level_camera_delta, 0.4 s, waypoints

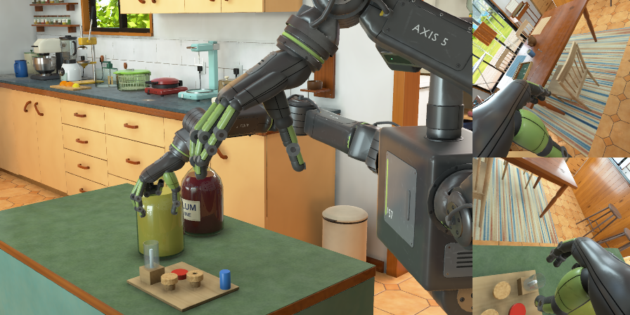R -189 452 1446, 0 100 -1, -100 0 -10, 57, tips 15 11 124, 24 83 125, 6 83 125, -10 40 66, -21 39 60. L 14 180 756, 0 100 0, 100 0 10, 96, tips 15 12 123, 21 -106 124, 4 -106 125, -13 -107 122, -28 -104 102. Base. Camera 643, 0 22 98, 100 2 0

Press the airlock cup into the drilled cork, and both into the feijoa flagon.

R477539521500500501499t500500500i500500500m500500500r499500500l500500500 L500500500 B500500500
